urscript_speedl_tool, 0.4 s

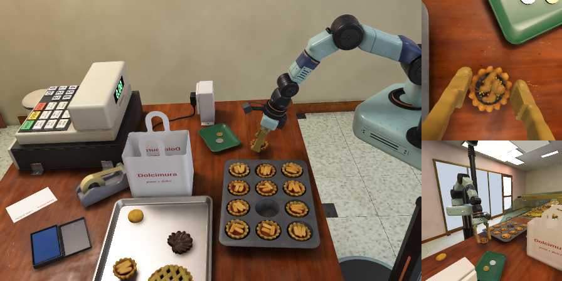R 104 750 974, -34 93 10, 29 0 96, 50. Camera 795, -4 60 80, 100 6 0

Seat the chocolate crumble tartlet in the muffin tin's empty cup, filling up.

speedl(in_tool([0.004, -0.130, -0.107, 0.20, 0.01, -0.54]), a=5)
rq_move(130)
